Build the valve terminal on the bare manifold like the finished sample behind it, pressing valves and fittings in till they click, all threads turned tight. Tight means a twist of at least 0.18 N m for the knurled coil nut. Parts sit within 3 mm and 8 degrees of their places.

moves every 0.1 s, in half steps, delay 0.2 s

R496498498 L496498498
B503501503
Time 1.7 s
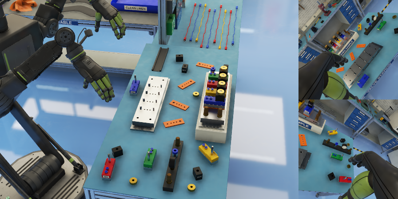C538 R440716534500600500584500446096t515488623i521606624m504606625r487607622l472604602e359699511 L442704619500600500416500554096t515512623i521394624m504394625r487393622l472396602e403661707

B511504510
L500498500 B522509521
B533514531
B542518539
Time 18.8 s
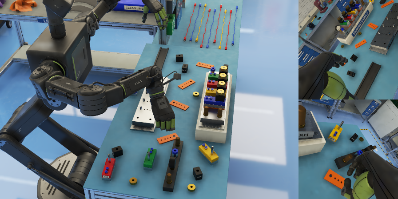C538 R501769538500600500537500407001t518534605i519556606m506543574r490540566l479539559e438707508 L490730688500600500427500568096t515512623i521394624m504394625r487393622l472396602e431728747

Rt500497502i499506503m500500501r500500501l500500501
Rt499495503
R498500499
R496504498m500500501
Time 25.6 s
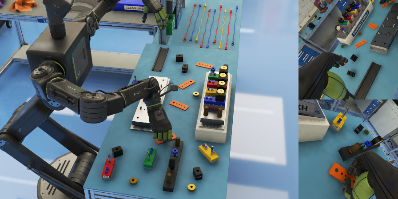C538 R498782537500600500538500407001t518535606i519559608m506543574r490540566l479539560e438713506 L490730688500600500427500568096t515512623i521394624m504394625r487393622l472396602e431728747

hold
hold
hold
hold
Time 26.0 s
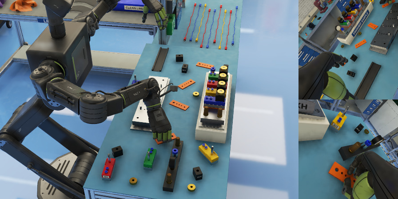C538 R498782537500600500538500407001t518535606i519559608m506543574r490540566l479539560e438713506 L490730688500600500427500568096t515512623i521394624m504394625r487393622l472396602e431728747

hold
R487500500
R479500501
R482500500i499500500
Rt500494500i499506500
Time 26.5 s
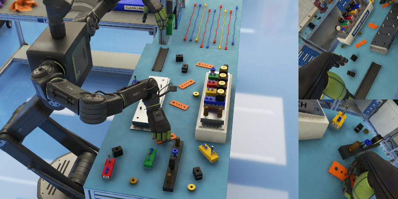C538 R496782537500600500538500408001t518535606i519559608m506543574r490540566l479539560e437713505 L490730688500600500427500568096t515512623i521394624m504394625r487393622l472396602e431728747

R498490499t499484500i497520499
R501482498t499484500i497522499
R505480498i498513499
R506486496i500502500
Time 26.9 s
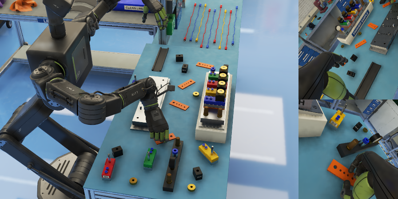C538 R495780537500600500538500408021t517523607i516574607m506543574r490540566l479539560e437713505 L490730688500600500427500568096t515512623i521394624m504394625r487393622l472396602e431728747

R504492497i500497501
hold
hold
Ri500499500
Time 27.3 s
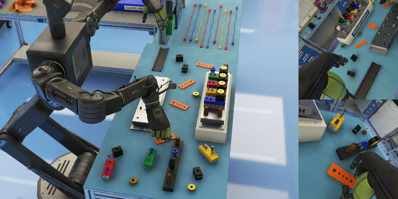C538 R496778537500600500538500407026t517519606i516576608m506543574r490540566l479539560e437712505 L490730688500600500427500568096t515512623i521394624m504394625r487393622l472396602e431728747

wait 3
R501500498
R504504497
R504508497500502500500
R501510498
R501508498
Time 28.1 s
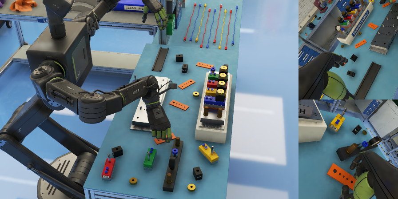C538 R497779537500600500538500407026t517519606i516575608m506543574r490540566l479539560e438713506 L490730688500600500427500568096t515512623i521394624m504394625r487393622l472396602e431728747

R501508498
R501510498
R499510497
R499510497
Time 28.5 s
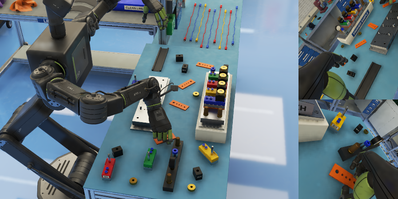C538 R498782537500600500537500407026t517519606i516575608m506543574r490540566l479539560e438714506 L490730688500600500427500568096t515512623i521394624m504394625r487393622l472396602e431728747

R498510499
R498498499
hold
R498498499
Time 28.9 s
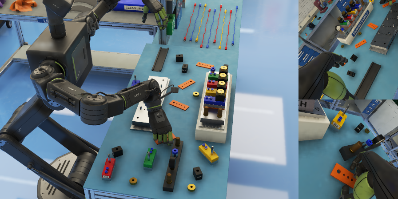C538 R498783536500600500537499407026t517519606i516575607m506543574r490540566l479539560e438715506 L490730688500600500427500568096t515512623i521394624m504394625r487393622l472396602e431728747

hold
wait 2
Rt500505500i500495500
hold
Rt500504500
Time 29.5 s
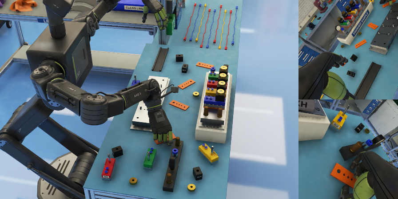C538 R498783536500600500537500407025t517519606i516575607m506543574r490540566l479539560e438715506 L490730688500600500427500568096t515512623i521394624m504394625r487393622l472396602e431728747

Ri500495500
Ri500495500
Rt501502500i501495500
Rt501503500i501495500
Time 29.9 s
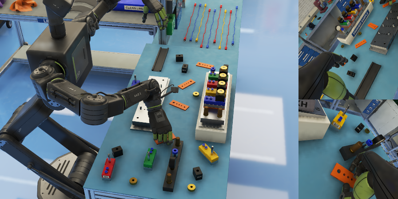C538 R498783537500600500537500407017t517523606i517568608m506543574r490540566l479539560e438715506 L490730688500600500427500568096t515512623i521394624m504394625r487393622l472396602e431728747

Rt500501499i500499499
R496500498t500503499i501497499m500500497r500500498l500500498
Ri500497498r500500497
Rt500504499i501495499m500500497l501500497
R499502497m500500497r500500497
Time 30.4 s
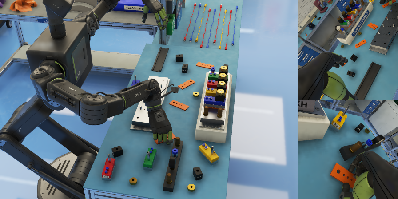C538 R498783537500600500537500407016t517524606i518567608m506544573r490540565l479539559e438715506 L490730688500600500427500568096t515512623i521394624m504394625r487393622l472396602e431728747

Rm500500497r500500497l501501498
R498502499m500500497l500500498
Rm500500497r500500497l500500498
Rm500500497l500500498
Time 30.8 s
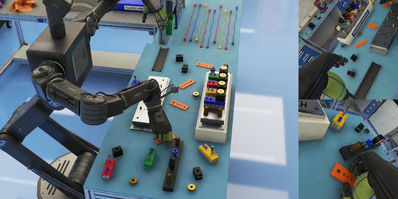C538 R498783536500600500537500407016t517525607i518567608m506544569r490540561l479540556e438715506 L490730688500600500427500568096t515512623i521394624m504394625r487393622l472396602e431728747

hold
R498500499m500501498r500501498l500501498
R498494499
R498486499
R498478499r499502499l500501499
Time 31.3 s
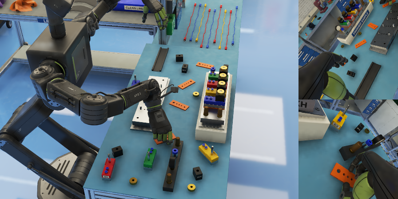C538 R498783537500600500537500407016t517525607i518567608m506544565r490540558l479540553e438715506 L490730688500600500427500568096t515512623i521394624m504394625r487393622l472396602e431728747

R496474498
R497464501500496500500
R496454504500488500500
R491448513498470499500
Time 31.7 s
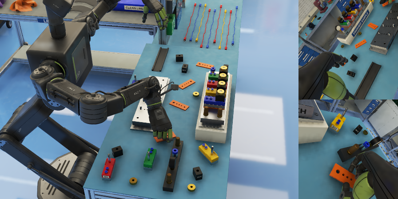C538 R498778537500600500537500407016t517525607i518567609m506545565r490542557l478541552e437712506 L490730688500600500427500568096t515512623i521394624m504394625r487393622l472396602e431728747

R487450522500454500500e470474480
R484458532501440498500e462474477
R481468538501430498500
R481476539500426500500
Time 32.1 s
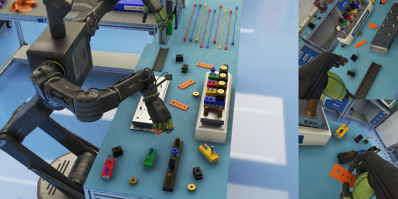C538 R496768541500600500561500420016t517525607i518567609m506545565r490542557l478541552e431707502 L490730688500600500427500568096t515512623i521394624m504394625r487393622l472396602e431728747

R481480539500424500500
R481486539500422500500
R481490539501422498500e461508476
R481494539503422499500e465506480
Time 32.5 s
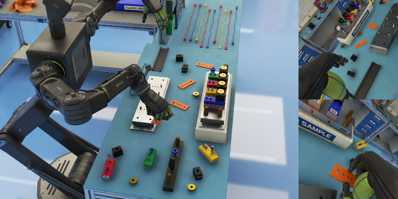C538 R493763550500600499594500466016t517525607i518567609m506545565r490542557l478541552e423708496 L490730688500600500427500568096t515512623i521394624m504394625r487393622l472396602e431728747

R481496539502422501500e474508485
R481500539500422500500e485512490
R481502542501420498500e494512495
R482504540501422498500
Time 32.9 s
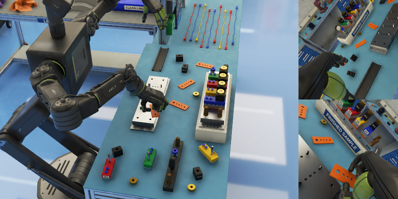C538 R489762559500600500597500524016t517525607i518567609m506545565r490542557l478541552e417709493 L490730688500600500427500568096t515512623i521394624m504394625r487393622l472396602e431728747

R481506539500422500500
R481510539500422500500
R482512540501424498500
R485518535501432498500
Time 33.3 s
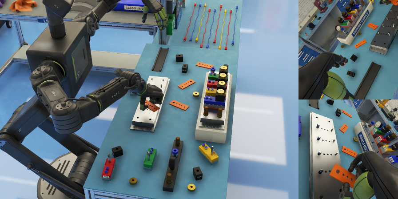C538 R485764568500600500567500574016t517525607i518567609m506545565r490542557l478541552e420713494 L490730688500600500427500568096t515512623i521394624m504394625r487393622l472396602e431728747

R486520529500444500500
R489516517500466500500
R495510506500484500500
hold
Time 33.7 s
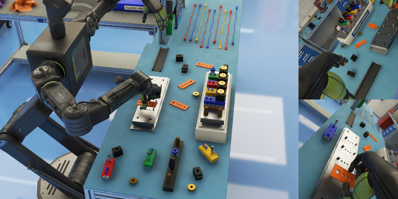C538 R482768576500600500526500596016t517525607i518567609m506545565r490542557l478541552e428718497 L490730688500600500427500568096t515512623i521394624m504394625r487393622l472396602e431728747

Re498492499
hold
hold
R499500497502500501500
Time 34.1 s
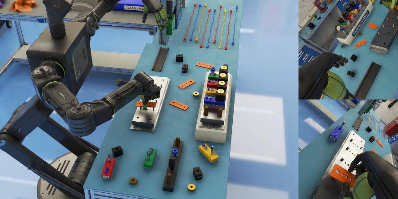C538 R482769576500600500523500597016t517525607i518567609m506545565r490542557l478541552e428717497 L490730688500600500427500568096t515512623i521394624m504394625r487393622l472396602e431728747

R500502496503500504500
R501504494504500506500
R501504494505502509500
R503504495505502509500
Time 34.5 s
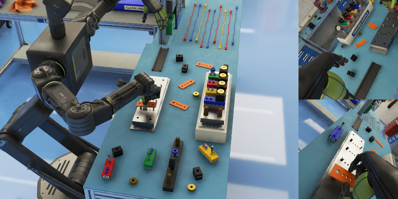C538 R482769576498600501522499597016t517525607i518567609m506545565r490542557l478541552e428718497 L490730688500600500427500568096t515512623i521394624m504394625r487393622l472396602e431728747

R500506496
R499508497
R498508499
R498510499
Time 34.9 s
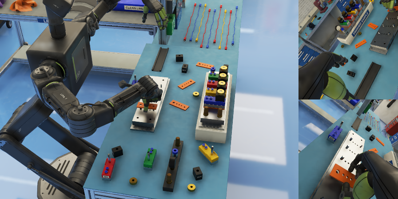C538 R482771575493600504523498597016t517525607i518567609m506545565r490542557l478541552e429720498 L490730688500600500427500568096t515512623i521394624m504394625r487393622l472396602e431728747

R496510498
R496510498
R499510497
R499510497
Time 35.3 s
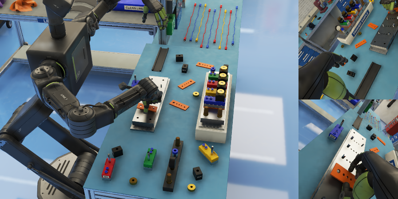C538 R482773575493600504523498597016t517525607i518567609m506545565r490542557l478541552e429721498 L490730688500600500427500568096t515512623i521394624m504394625r487393622l472396602e431728747

R498510499
R496510498
R496510498
R498498499
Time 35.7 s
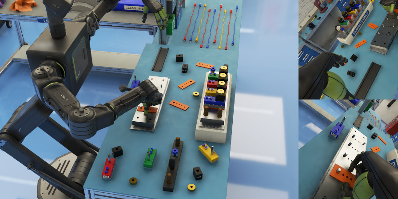C538 R482775575493600504523498597016t517525607i518567608m506545565r490542557l478541552e429722498 L490730688500600500427500568096t515512623i521394624m504394625r487393622l472396602e431728747

R499496497
hold
hold
hold
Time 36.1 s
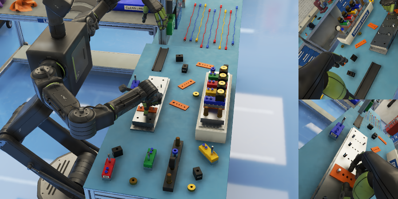C538 R482775575493600504523498597016t517525607i518567608m506545565r490542557l478541552e429722498 L490730688500600500427500568096t515512623i521394624m504394625r487393622l472396602e431728747

Rt499502499i501494497
Ri500496498
Rt500501500i500499500
Rt500499500i500501500
Rt500496500i500504500
Rt499493501i499507500
Rt499495500i499507500m500499504r500500502l501498503
R496498498i499504499m500499507r501497504
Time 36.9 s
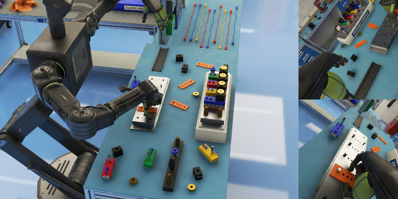C538 R482775575493600504523498597021t517522607i517571608m506545565r490542557l478541552e429722498 L490730688500600500427500568096t515512623i521394624m504394625r487393622l472396602e431728747

Rt500500499m500499507r500498506l500498506
Rm500500505r500500504
Rm500500503r500500504
Rl501500502
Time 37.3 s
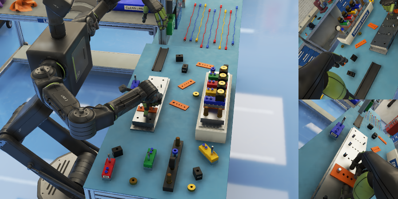C538 R482775575493600504523498597025t517519607i516575607m506543572r490540563l478539557e429722498 L490730688500600500427500568096t515512623i521394624m504394625r487393622l472396602e431728747

Rr500500502
R498494499t500499500r500500502
R498478499l500500501
R502462501
R509458504500504500500
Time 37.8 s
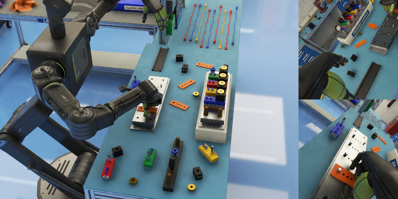C538 R482775575493600504523498597025t517519606i516575607m506543574r490540566l479539559e429722498 L490730688500600500427500568096t515512623i521394624m504394625r487393622l472396602e431728747

R520466510498508499500
R540478518499514497500
R558492527497520496500
R571506533497524496500e544486537
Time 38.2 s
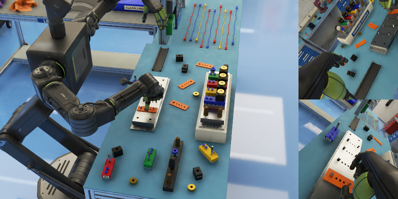C538 R486767577494600503528499596026t517518607i516575607m506543574r490540566l479539560e432718500 L490730688500600500427500568096t515512623i521394624m504394625r487393622l472396602e431728747

R577520534497526496500e550488547
R579530535496528494500
R575538533496528494500
R566540528498524495500
